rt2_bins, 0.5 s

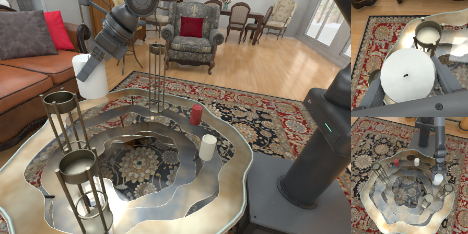R 859 329 922, 60 23 -76, 37 -93 0, 74. Camera 532 719 1109, 17 -81 -57, -96 -26 8

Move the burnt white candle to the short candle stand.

0 110 212 87 128 128 154 107
